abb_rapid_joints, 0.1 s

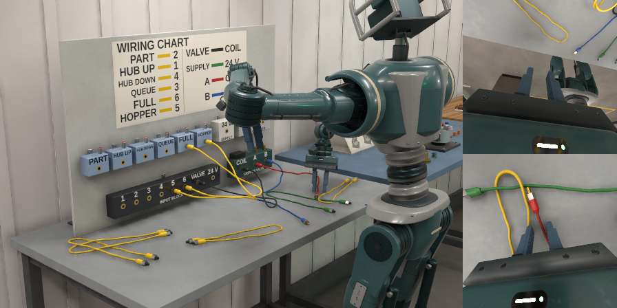R joints 61 46 -90 101 -99 65 119, 392 -150 16, -12 27 -96, 91 41 0, 26. L joints 106 76 -94 125 -68 106 -128, 296 309 279, -26 0 -96, 0 -100 0, 28. Torso joints 492. Base. Camera -848 1623 723, 66 -70 -26, -73 -68 -1
T_ROB_R: MoveAbsJ [61.3,46.1,-90.3,100.9,-98.8,64.7,118.8], vmax, fine, tool0;
T_ROB_R: g_MoveTo 26.0;
T_ROB_L: MoveAbsJ [105.7,75.6,-94.5,124.8,-68.4,106.1,-127.8], vmax, fine, tool0;
T_ROB_L: g_MoveTo 27.7;
Set_torso [492.1];
Set_base [0.0,0.0,0.0];

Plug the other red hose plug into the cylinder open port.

T_ROB_R: MoveAbsJ [61.2,44.7,-90.6,101.9,-100.1,64.8,121.6], vmax, fine, tool0;
